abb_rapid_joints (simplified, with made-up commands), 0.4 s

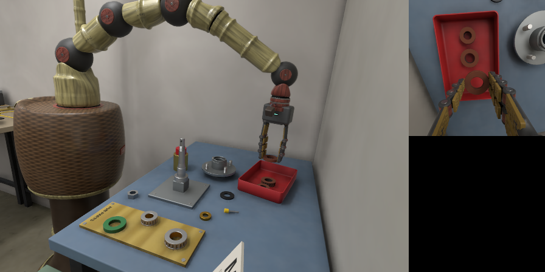R joints 13 55 15 54 0 57 -68, 790 -174 98, -1 0 -100, -82 58 1, 49. Torso joints 288. Base. Camera 522 -939 378, 3 96 -28, 100 -2 6
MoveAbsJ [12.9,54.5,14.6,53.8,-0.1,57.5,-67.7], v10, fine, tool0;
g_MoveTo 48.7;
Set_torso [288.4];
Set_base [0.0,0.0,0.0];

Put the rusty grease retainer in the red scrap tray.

MoveAbsJ [12.0,59.2,13.1,49.2,0.0,58.0,-68.7], v80, fine, tool0;
g_MoveTo 39.5;
Set_base [0.1,0.1,0.0];
